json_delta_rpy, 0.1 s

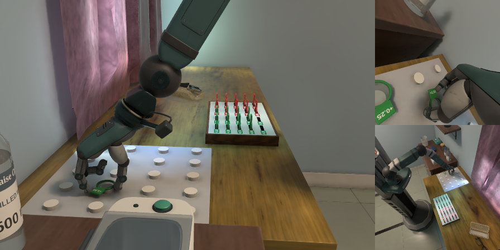R 559 439 24, 9 -8 -99, 65 76 0, 25, tips 15 19 124, 15 75 125, 7 44 74. Base. Camera 85 833 354, 54 -77 -33, -82 -58 0

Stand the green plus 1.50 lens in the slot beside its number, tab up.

{"arm": {"position": {"x": -0.1, "y": -0.8, "z": 0.2}, "rotation": {"roll": -3.5, "pitch": -7.0, "yaw": 9.3}}}
